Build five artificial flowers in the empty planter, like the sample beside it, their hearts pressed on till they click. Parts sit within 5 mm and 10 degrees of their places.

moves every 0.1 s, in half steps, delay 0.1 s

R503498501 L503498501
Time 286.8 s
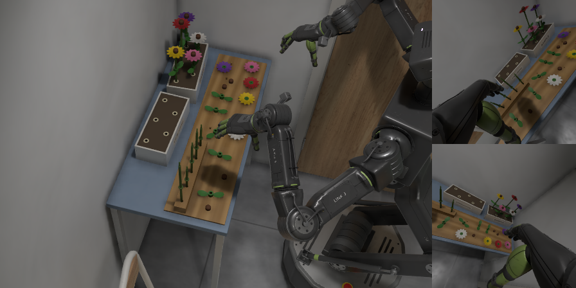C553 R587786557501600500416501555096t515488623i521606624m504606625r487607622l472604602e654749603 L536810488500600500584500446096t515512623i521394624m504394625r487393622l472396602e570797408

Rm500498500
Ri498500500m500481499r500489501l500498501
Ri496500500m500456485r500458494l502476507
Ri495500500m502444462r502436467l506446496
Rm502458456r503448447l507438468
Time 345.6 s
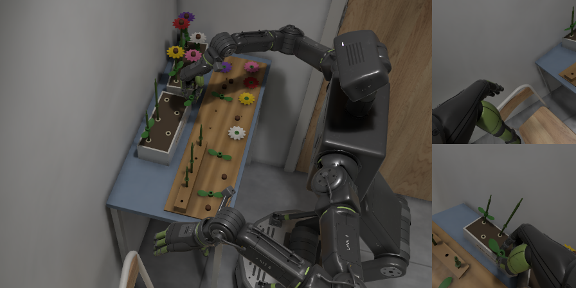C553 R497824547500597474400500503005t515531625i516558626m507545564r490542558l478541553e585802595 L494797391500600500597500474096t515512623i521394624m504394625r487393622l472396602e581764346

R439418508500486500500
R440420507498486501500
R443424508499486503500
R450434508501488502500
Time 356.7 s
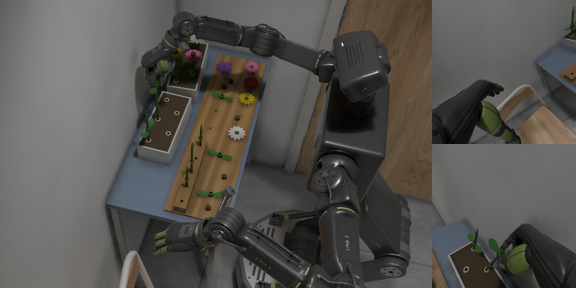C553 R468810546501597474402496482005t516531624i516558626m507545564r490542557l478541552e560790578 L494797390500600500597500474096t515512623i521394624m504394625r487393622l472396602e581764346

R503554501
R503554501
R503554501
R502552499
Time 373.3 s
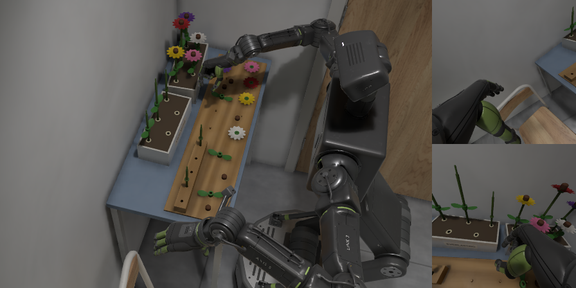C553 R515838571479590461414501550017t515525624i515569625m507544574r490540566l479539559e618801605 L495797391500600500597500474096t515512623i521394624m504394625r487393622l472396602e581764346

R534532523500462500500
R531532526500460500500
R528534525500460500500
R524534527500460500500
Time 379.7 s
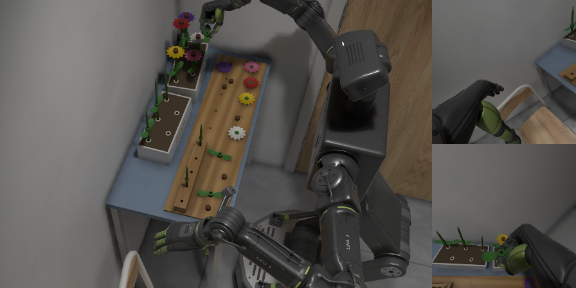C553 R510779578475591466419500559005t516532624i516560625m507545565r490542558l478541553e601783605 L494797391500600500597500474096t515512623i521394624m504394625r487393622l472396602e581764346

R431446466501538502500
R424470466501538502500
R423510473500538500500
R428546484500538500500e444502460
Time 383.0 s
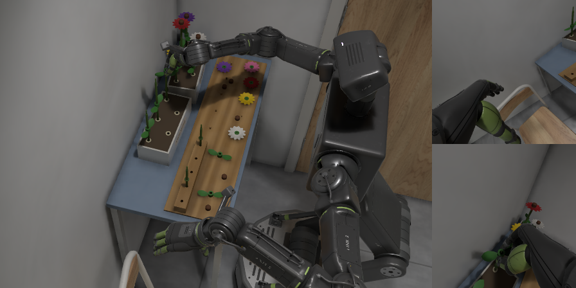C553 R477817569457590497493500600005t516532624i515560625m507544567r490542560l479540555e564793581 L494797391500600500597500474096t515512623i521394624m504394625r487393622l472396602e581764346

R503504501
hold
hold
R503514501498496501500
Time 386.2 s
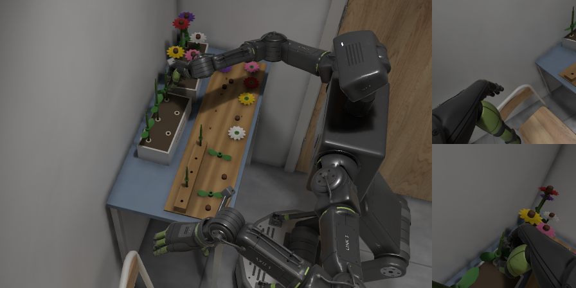C553 R480833569457590492481500598013t515527624i515567626m506543574r490540566l478539560e571802585 L494797391500600500597500474096t515512623i521394624m504394625r487393622l472396602e581764346

R554468477501486497500t501511498i502488497m500500499r500500499l501500499
R566482463504476495500t500497501i500503501m500500501r500500501l500501500e533490529
R568492454506468491500t499497501i499503501l500501500
R566496451505464490500l500500501
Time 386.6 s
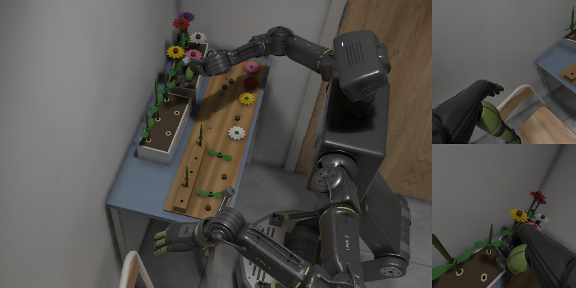C553 R492827563460591489469498595004t516533623i516560624m506543574r490540566l479539559e576800590 L494797391500600500597500474096t515512623i521394624m504394625r487393622l472396602e581764346

R561500447505462490500
R558500446508462490500
R556502443508464490500
R552502441505464490500
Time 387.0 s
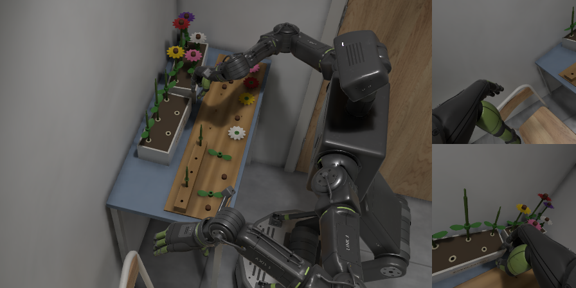C553 R506827550472595484442496581010t515529624i515564626m506543575r490540566l479539560e582799594 L494797391500600500597500474096t515512623i521394624m504394625r487393622l472396602e581764346

R544502434505464490500e493490500
R535502432505464490500e483492492
R521502437506468491500
R508502445505474492500
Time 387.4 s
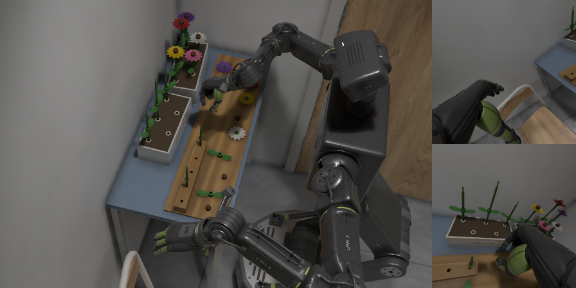C553 R514828537482597483424498565010t515528624i515564626m506543575r490540566l479539560e581798594 L494797391500600500597500474096t515512623i521394624m504394625r487393622l472396602e581764346

R496500457503478493500
R490500469502484496500
R490498480501488497500
R492498488501492497500
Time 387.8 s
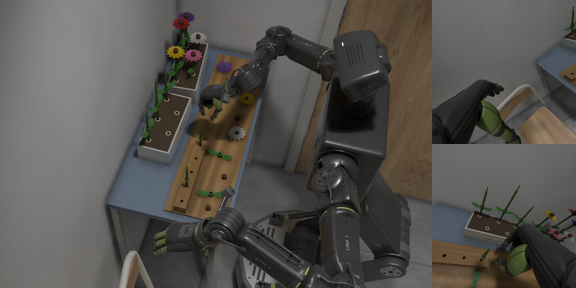C553 R513829528489598483416499553010t515528624i515564626m506543575r490540566l479539560e575799589 L494797390500600500597500474096t515512623i521394624m504394625r487393622l472396602e581764346

R494498494500496500500
R498498497
hold
R501498502500500500500
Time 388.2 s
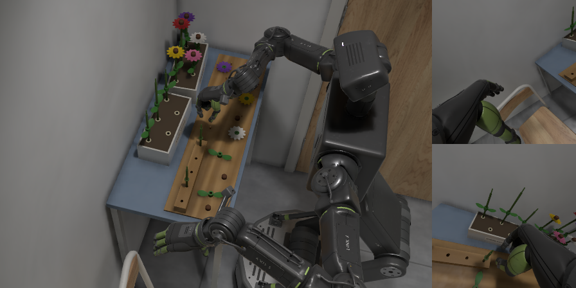C553 R511829527490598483414500551010t515528624i515564626m506543575r490540566l479539560e573798588 L494797391500600500597500474096t515512623i521394624m504394625r487393622l472396602e581764346

hold
hold
hold
hold
hold
R504498502
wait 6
R495512496
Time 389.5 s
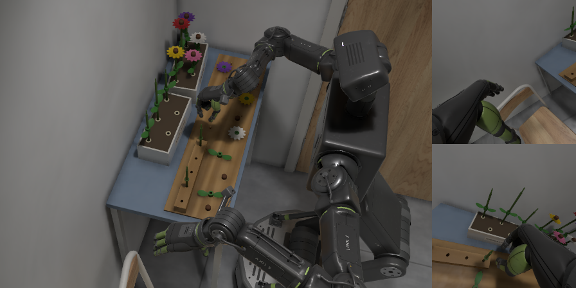C553 R511829527490598483414500551010t515528624i515564626m506543575r490540566l479539560e573798588 L494797391500600500597500474096t515512623i521394624m504394625r487393622l472396602e581764346

R486526490
R485534488
R492536491500498500500
R497534495
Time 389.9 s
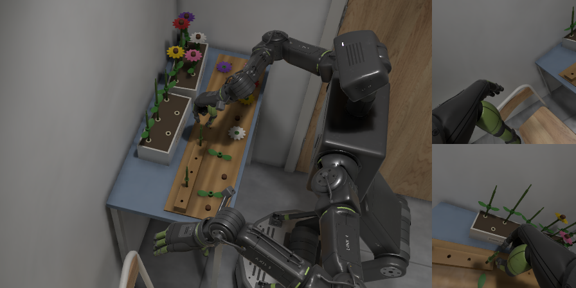C553 R509834525490598483414500551010t515529624i515564626m506543575r490540566l479539560e572801586 L494797390500600500597500474096t515512623i521394624m504394625r487393622l472396602e581764346

R500530496501500502500t500506500i500494500e500510496
R501522497
R502512499i501493500
R502504499t500505500i501493500
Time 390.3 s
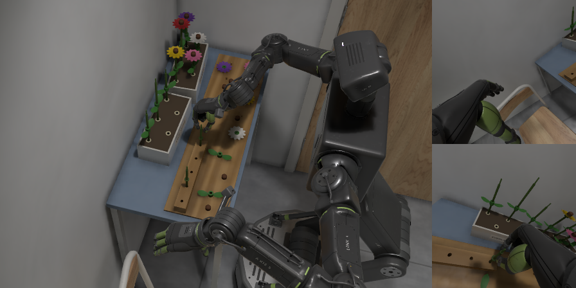C553 R508841524490598484414500551003t515533625i516559626m506543575r490540566l479539560e572804585 L494797391500600500597500474096t515512623i521394624m504394625r487393622l472396602e581764346

Rt500505500i501494500
Rt500505500i501494499
Rt501503499i501495498r500500499l500500499
Rt501507497i501491496m500500497r500500498l500500498
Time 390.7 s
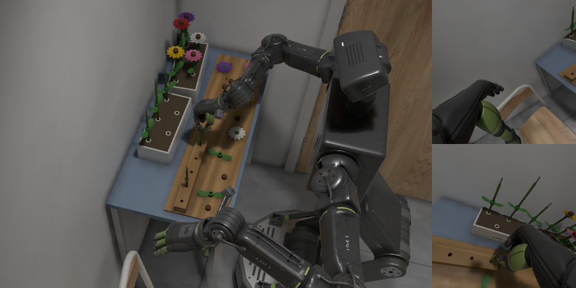C553 R508841524490598484414500551000t515536625i516555626m506543575r490540566l479539560e572804585 L494797390500600500597500474096t515512623i521394624m504394625r487393622l472396602e581764346

Rt501509496i501490496r500500497l501500497
Rt501510497m500500497r500500497
Rm500500497r500500497l501501497
R501496502m500500497r500500497
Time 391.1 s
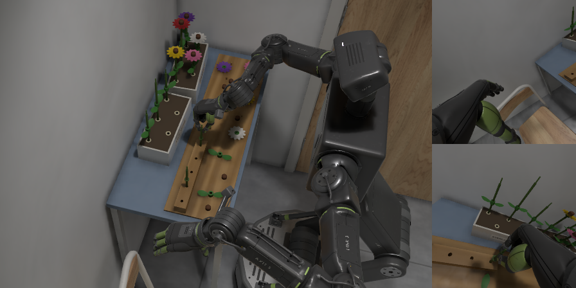C553 R508841524490598484414500551000t515536624i516554625m506543571r490540563l479539557e572804585 L494797391500600500597500474096t515512623i521394624m504394625r487393622l472396602e581764346

R501480502m500500497r500500497l500500498
R501462502m500500497r500500497l500500498
R501448502
R493440504m500500497r500501497l500501498
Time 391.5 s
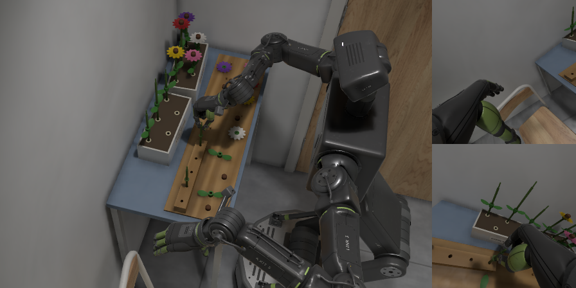C553 R508834524490598484414499551000t515536624i516554626m506544567r490540560l479540554e571801585 L494797391500600500597500474096t515512623i521394624m504394625r487393622l472396602e581764346

R472432508
R448430512m500500497l500501498e471458488
R431436515e468456483
R425448517m500501498r500501499e471466481
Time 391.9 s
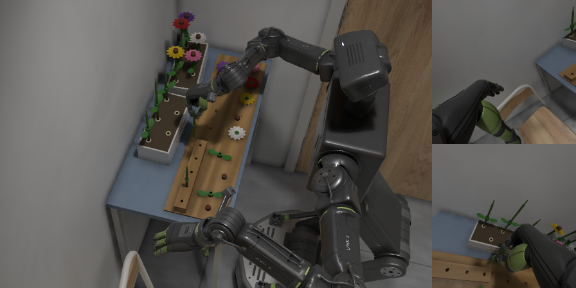C553 R500822525490598484414500551000t515536624i516554626m506544565r490541558l478541552e567796584 L494797391500600500597500474096t515512623i521394624m504394625r487393622l472396602e581764346

R430466516500500500500e474478478
R439484515e476484477
R454500513r499501499l500501499
R466508510
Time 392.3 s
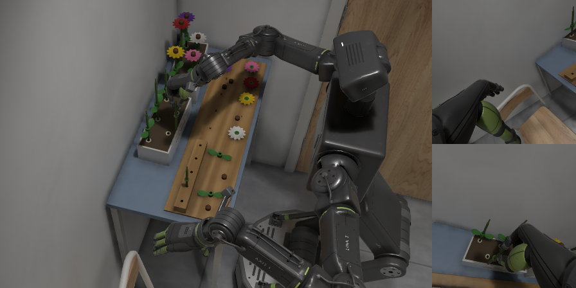C553 R485816528491598484414500551000t515536624i516554626m506545563r490541557l478541552e561790579 L494797390500600500597500474096t515512623i521394624m504394625r487393622l472396602e581764346

R477508505
R487508506
R495506503
R498504501
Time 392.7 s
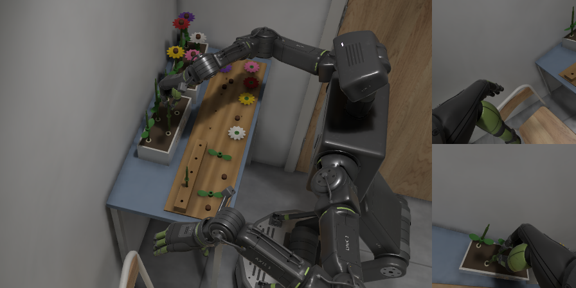C553 R480819529490598484414500551000t515536624i516554626m506545563r490542556l478542551e560790577 L494797391500600500597500474096t515512623i521394624m504394625r487393622l472396602e581764346

hold
hold
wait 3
R500510504
R499520506
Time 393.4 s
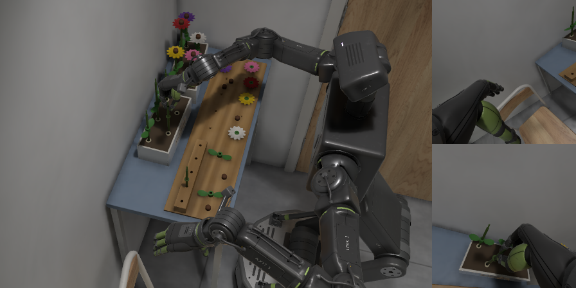C553 R480819529490598484414500551000t515536624i516554626m506545563r490542556l478542551e560791577 L494797391500600500597500474096t515512623i521394624m504394625r487393622l472396602e581764346

R499520506
R499510503
R503508501
R504508500
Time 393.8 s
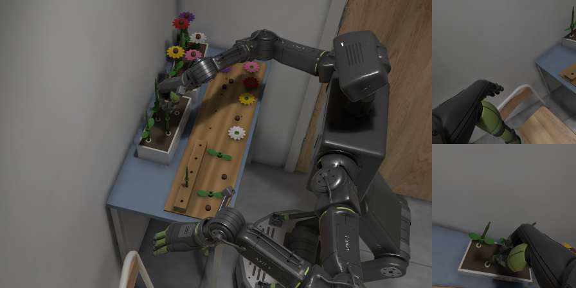C553 R479823530490598484414500551000t515536624i516554626m506545563r490542556l478542551e560793577 L494797391500600500597500474096t515512623i521394624m504394625r487393622l472396602e581764346

R503508501
R501508502
hold
hold
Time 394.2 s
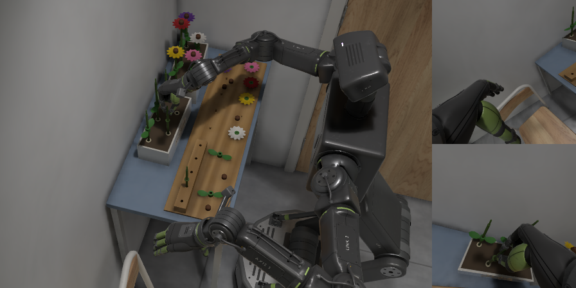C553 R479825530490598484414500551000t515536624i516554626m506545563r490542556l478542551e561794577 L494797391500600500597500474096t515512623i521394624m504394625r487393622l472396602e581764346

hold
hold
R504512502498500501500
R504528502
R504536502
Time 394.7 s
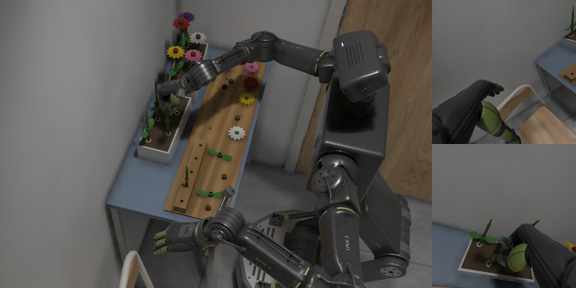C553 R479826530490598483414500551000t515536624i516554626m506545563r490542556l478542551e561795577 L494797390500600500597500474096t515512623i521394624m504394625r487393622l472396602e581764346

R504532502
R504522502498500501500
R504512502t501507498i501493498r500501500
Rt500502499i500498499
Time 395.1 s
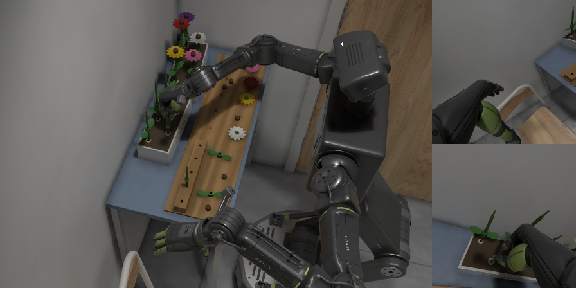C553 R479833530490598483414500551000t515536624i516554626m506545563r490542556l478542551e562798577 L494797391500600500597500474096t515512623i521394624m504394625r487393622l472396602e581764346

Rt500499500i500501500r500499500
Rt500497500i500503500r500499500
Rt500495500i499505500
Rt501492500i499510499m500500502r500499504l500498503
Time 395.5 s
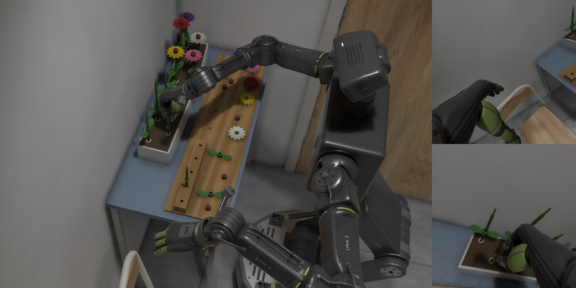C553 R479834530490598482414500551001t515534625i516556626m506545563r490542556l478542551e562799577 L494797391500600500597500474096t515512623i521394624m504394625r487393622l472396602e581764346

Rt500496500i499508500m500499507l500499503
Ri499505500m500499505r500499507l501498506
Rl501500504
Rm500499504r500500504l500500503
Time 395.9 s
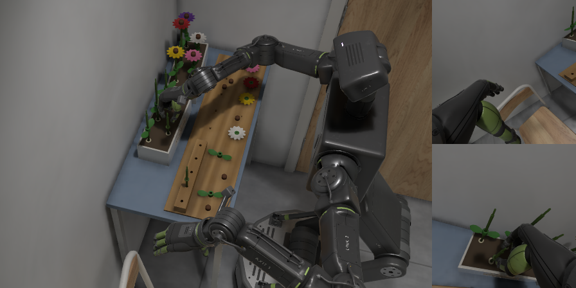C553 R479834530490598482414500551011t515529624i515565625m506544568r490540560l478540554e562799577 L494797391500600500597500474096t515512623i521394624m504394625r487393622l472396602e581764346

Rr500500502l500500502
Rr500500502
Rm500500502r500500502
Rm500501502l500500501
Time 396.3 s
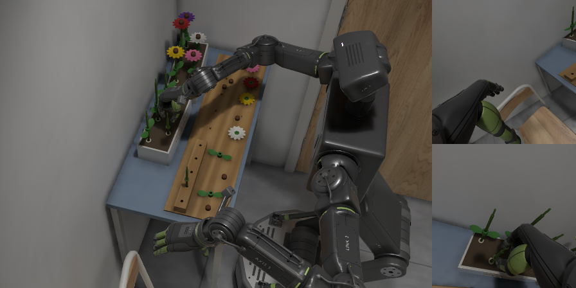C553 R479834530490598482414500551010t515529624i515565625m507542572r490540565l478540558e562799577 L494797391500600500597500474096t515512623i521394624m504394625r487393622l472396602e581764346

hold
Rl501499501
hold
hold
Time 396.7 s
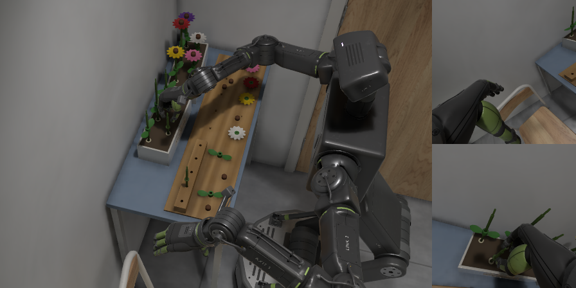C553 R479834530490598482414500551010t515529624i515565625m507543574r490540566l478540559e562799577 L494797391500600500597500474096t515512623i521394624m504394625r487393622l472396602e581764346

R503496501t500499500i500501500
R505480504t500495500i500504500
R505462508e497476507
R508448512
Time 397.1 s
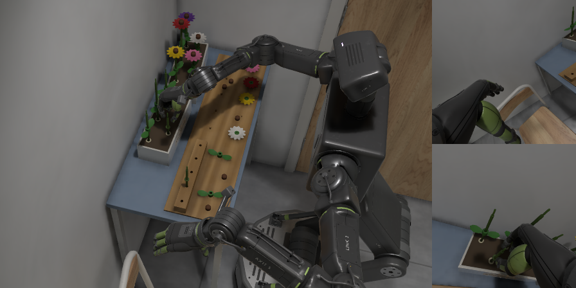C553 R479833530490598482414500551012t515528624i515566625m507543574r490540566l479539559e562798577 L494797391500600500597500474096t515512623i521394624m504394625r487393622l472396602e581764346

R514448510
R533462503500492500500i500501500
R553484497499484498500
R561506495497476499500
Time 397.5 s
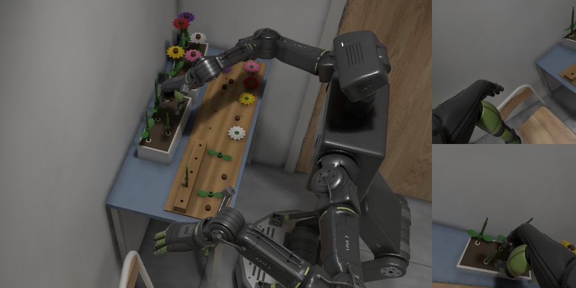C553 R483823532490598482413500549017t514524624i515569626m507543574r490540566l479539559e563793580 L494797390500600500597500474096t515512623i521394624m504394625r487393622l472396602e581764346

R557522492497468499500
R552534488497464499500
R549538488497462499500
R547538489497462499500
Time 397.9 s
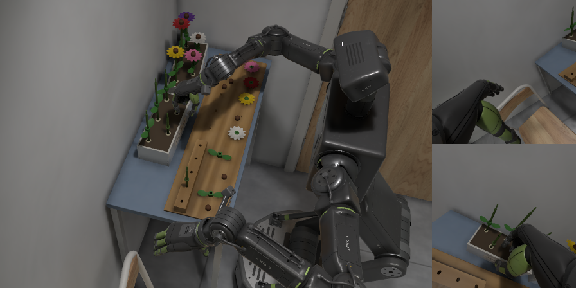C553 R495827529494598479404500529017t514524624i515569626m507543574r490540566l479539559e572797588 L494797391500600500597500474096t515512623i521394624m504394625r487393622l472396602e581764346

R546540490497462499500e539508525
R545542488497464499500
R543542489497464499500
R543544489497464499500
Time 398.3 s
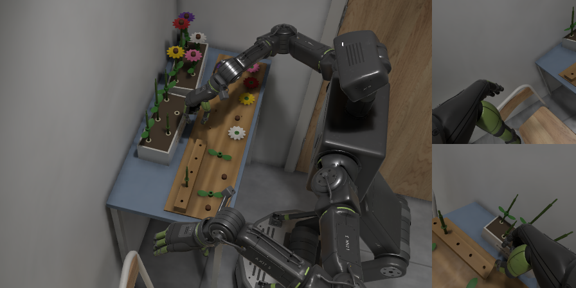C553 R504836527500597477400501501017t514524624i515569626m507543574r490540566l479539559e581799593 L494797391500600500597500474096t515512623i521394624m504394625r487393622l472396602e581764346

R541544490497462499500
R541544490497462499500
R540546491497464499500
R538546492497466499500
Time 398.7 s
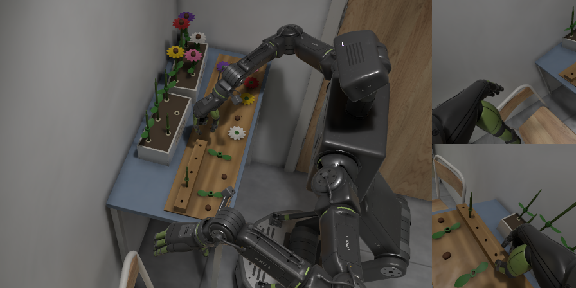C553 R513846524507597477403501474017t514524624i515569626m507543574r490540566l479539559e587802596 L494797390500600500597500474096t515512623i521394624m504394625r487393622l472396602e581764346

R535544492498466501500
R529538493498470501500
R524532497497474499500
R519524497499480498500
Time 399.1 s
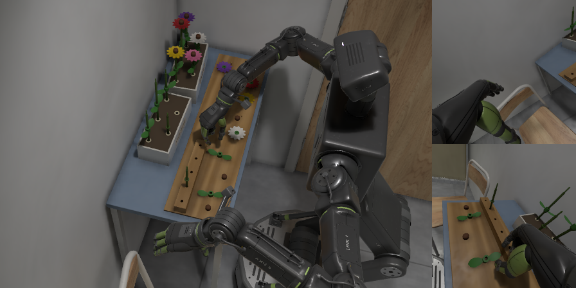C553 R521856522513597478414500450017t514524624i515569626m507543574r490540566l479539559e591805597 L494797391500600500597500474096t515512623i521394624m504394625r487393622l472396602e581764346

R515520498500486500500
R511512498500490500500
R507508500500494500500
R504504500500496500500
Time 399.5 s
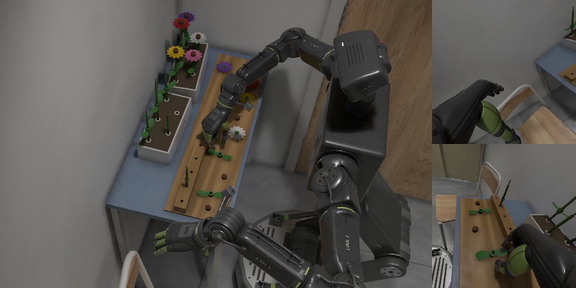C553 R523860522515597479419500441017t514524624i515569626m507543574r490540566l479539559e591806596 L494797391500600500597500474096t515512623i521394624m504394625r487393622l472396602e581764346

R504502500
hold
hold
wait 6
R502512492498498501500
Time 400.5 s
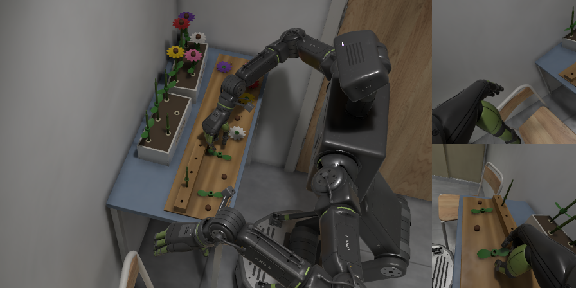C553 R524861521516597479420500440017t514524624i515569626m507543574r490540566l479539559e591806596 L494797391500600500597500474096t515512623i521394624m504394625r487393622l472396602e581764346

R502524485
R505530485
R505528490t501506500i500495500
R506520494
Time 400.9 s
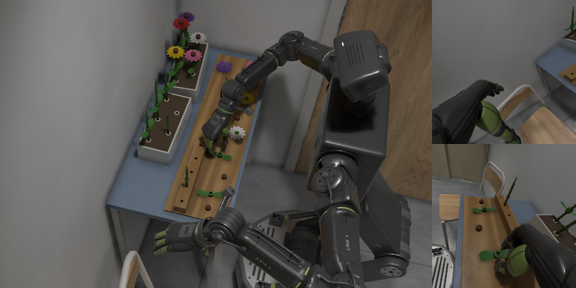C553 R524865519516596479420500440017t514524624i515569626m507543574r490540566l479539559e591809595 L494797390500600500597500474096t515512623i521394624m504394625r487393622l472396602e581764346

R505510497i500494500
R503504501t500504500i500494500
Rt500504500i501494500
Rt500504500i501494500
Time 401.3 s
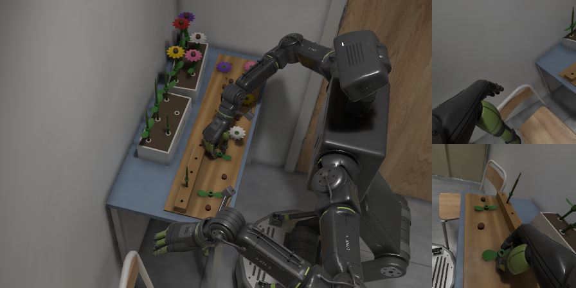C553 R525868518515597479420500440008t515530624i515563626m507543574r490540566l479539559e591811594 L494797390500600500597500474096t515512623i521394624m504394625r487393622l472396602e581764346

Rt500501500i500498500
Rt500505498i500494498m500500499r500500499l500500499
Rt500507497i501492497m500500497r500500497l500500497
R501494502
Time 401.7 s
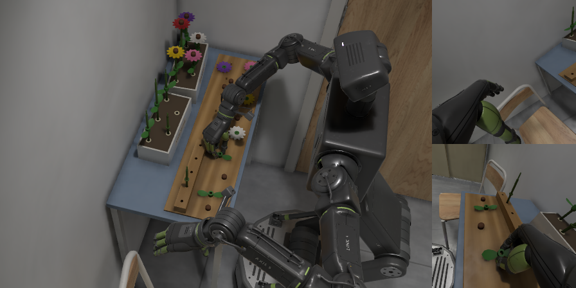C553 R525868518515597479420499440005t515531625i515560626m507543574r490540566l479539559e591811594 L494797390500600500597500474096t515512623i521394624m504394625r487393622l472396602e581764346

R501476502500502500500t500509498i501492498m500500497r500500497
R501454502500506500500t501509498m500500497r500500497l501501498e500478512
R499432503500514500500m500500497l501501498e500470514
R499420503500524500500m500500497r500500497l501501498e502470515
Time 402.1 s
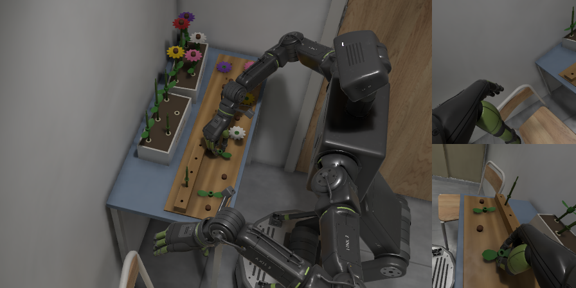C553 R524864518515597479419499441004t515532624i516559626m507544570r490540562l479539556e590808595 L494797391500600500597500474096t515512623i521394624m504394625r487393622l472396602e581764346

R498420504500532500500m500500497r500500497l500500498
R496428505500538500500
R494434506500540500500m500500497r500501498l500501498
R493436504498540501500
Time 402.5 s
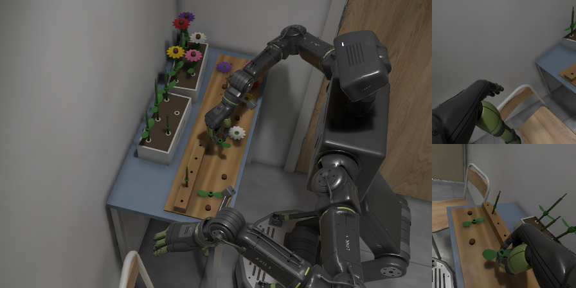C553 R524848518510597476408500460004t515532624i516559626m507544567r490540559l479540553e591803597 L494797390500600500597500474096t515512623i521394624m504394625r487393622l472396602e581764346

R489436505498538501500
R487436506500538500500m500501499r500501499
R483438506500540500500
R478438507500540500500
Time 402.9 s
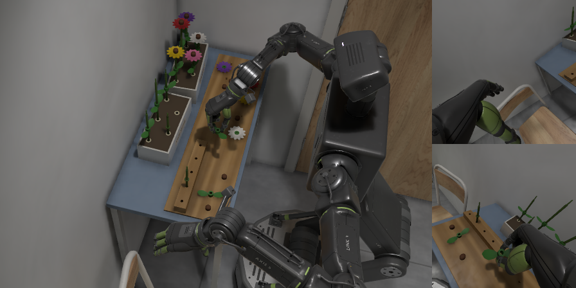C553 R520833519502596474400499492005t515532624i516559626m507544564r490541558l479541552e586800596 L494797391500600500597500474096t515512623i521394624m504394625r487393622l472396602e581764346

R472442508500538500500
R468448509500538500500e454474480
R460456511500538500500
R454462513500538500500
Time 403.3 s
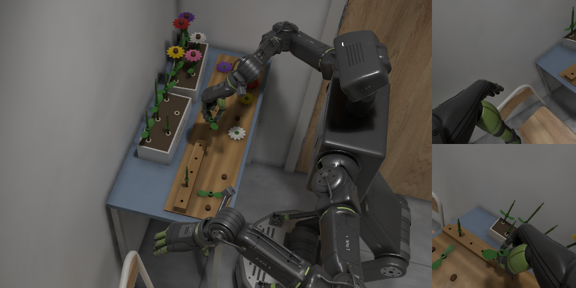C553 R515822521495596474401500517005t515532624i516559626m507545564r490542558l479541552e579796593 L494797390500600500597500474096t515512623i521394624m504394625r487393622l472396602e581764346

R450474515500540500500
R446484516500540500500
R443496515500538500500
R445506514500536500500
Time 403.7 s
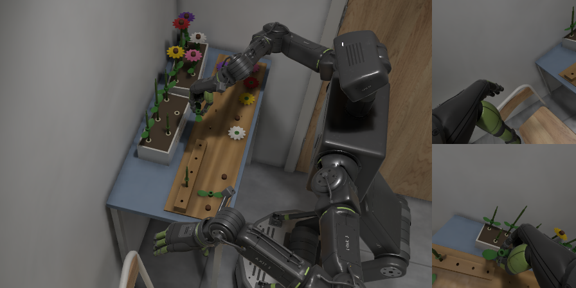C553 R503817523488596476410500545005t515532624i516559626m507545564r490542558l479541552e569793587 L494797391500600500597500474096t515512623i521394624m504394625r487393622l472396602e581764346

R454512513501532502500
R462512510501528502500
R472510508501522502500e479494478
R480508506500516500500e485496484
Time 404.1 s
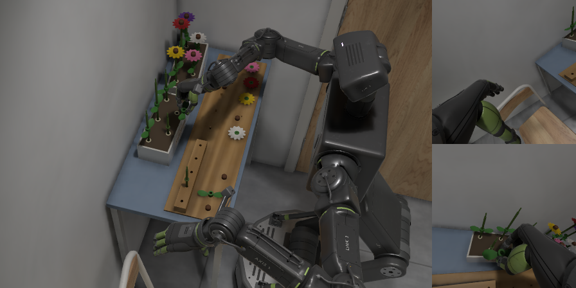C553 R491819526483596480425501566005t515532624i516559626m507545564r490542558l479541552e562793578 L494797391500600500597500474096t515512623i521394624m504394625r487393622l472396602e581764346

R487506506500512500500
R492504505500508500500
R495502503501504502500
R498500501
